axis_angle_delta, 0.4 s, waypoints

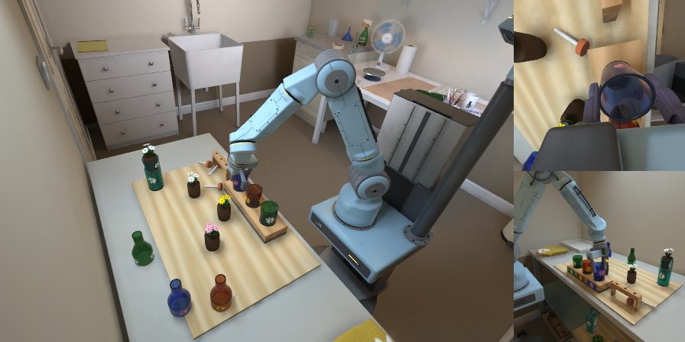R 427 -286 106, 1 -31 -95, -100 -4 0, 57. Base. Camera 790 405 762, -44 -65 -62, -85 52 6

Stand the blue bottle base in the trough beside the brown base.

position: 0.0 0.0 -1.3; gripper: 5.2
base: 0.0 0.0 0.0
